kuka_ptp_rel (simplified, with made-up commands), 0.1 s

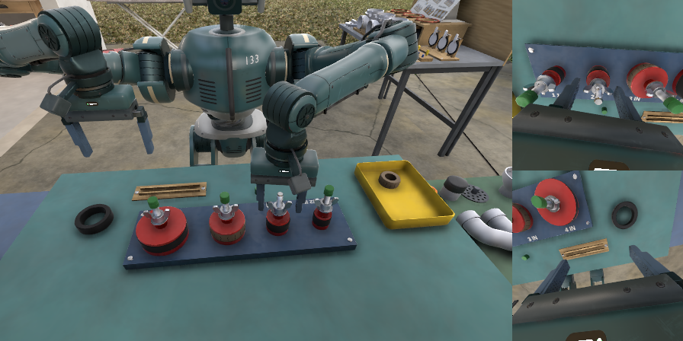R joints 122 54 -95 110 -65 102 -121, 389 -231 171, 0 0 -100, -1 -100 0, 110. L joints 116 21 -110 84 -65 83 -133, 498 81 91, 0 0 -100, -18 -98 0, 63. Torso joints 268. Base. Camera 837 -4 473, -76 8 -65, 10 99 1

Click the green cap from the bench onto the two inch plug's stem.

R: PTP_REL {A1 0.03, A2 -0.01, A3 0.01, A4 0.04, A5 0.02, A6 0.00, A7 0.06}
L: PTP_REL {A1 0.35, A2 0.08, A3 0.22, A4 0.13, A5 0.22, A6 0.34, A7 0.11}
L: GRIP(64.8)
